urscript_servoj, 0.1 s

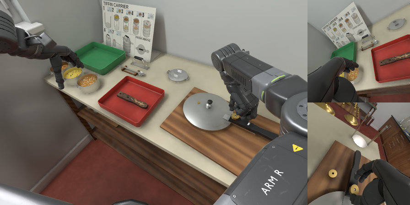R joints 118 40 -120 71 92 -112 150, 535 -408 889, 0 -1 -100, -60 -80 1, 34, tips 15 22 124, 24 71 126, 7 71 126, -10 42 58, -22 40 53. L joints 117 52 -73 118 80 -97 64, 467 193 1051, 0 0 -100, -100 0 0, 96, tips 15 12 123, 21 -106 124, 4 -106 125, -13 -107 122, -28 -104 102. Torso joints 188. Base. Camera 118 -206 1368, 64 20 -75, 23 -97 -7
servoj([2.0642, 0.7019, -2.1018, 1.2325, 1.6029, -1.9472, 2.6180]) # right
rq_move(164) # right
set_thumb([0.015, 0.022, 0.124]) # right
set_index([0.024, 0.071, 0.126]) # right
set_middle([0.007, 0.071, 0.126]) # right
set_ring([-0.010, 0.042, 0.058]) # right
set_little([-0.022, 0.040, 0.053]) # right
servoj([2.0389, 0.9070, -1.2802, 2.0626, 1.4022, -1.6884, 1.1163]) # left
rq_move(0) # left
set_thumb([0.015, 0.012, 0.123]) # left
set_index([0.021, -0.106, 0.124]) # left
set_middle([0.004, -0.106, 0.125]) # left
set_ring([-0.013, -0.107, 0.122]) # left
set_little([-0.028, -0.104, 0.102]) # left
set_torso([0.188])
set_base([0.000, 0.000, 0.0000])

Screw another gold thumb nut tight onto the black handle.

servoj([2.1451, 0.7866, -2.1510, 1.4436, 1.4309, -1.8004, 2.3246]) # right
rq_move(115) # right
set_thumb([0.015, 0.012, 0.124]) # right
set_index([0.024, 0.081, 0.126]) # right
set_middle([0.007, 0.080, 0.126]) # right
set_ring([-0.010, 0.041, 0.064]) # right
set_little([-0.022, 0.039, 0.056]) # right
servoj([2.0361, 0.9071, -1.2821, 2.0635, 1.3996, -1.6864, 1.1169]) # left
set_torso([0.189])
